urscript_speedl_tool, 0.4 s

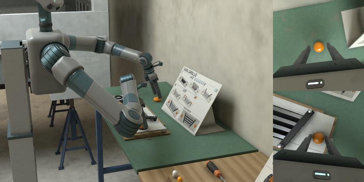R 27 772 1774, 28 95 15, 46 0 -89, 61. L 135 781 2274, 31 95 10, 30 0 -95, 75. Base. Camera 816, 0 32 95, 100 1 0

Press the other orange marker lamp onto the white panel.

speedl(in_tool([0.000, 0.000, 0.000, 0.00, 0.00, 0.00]), a=5) # right
rq_move(133) # right
speedl(in_tool([-0.010, -0.002, 0.028, 0.00, 0.00, 0.00]), a=5) # left
rq_move(105) # left
set_base([0.000, 0.000, 0.000])
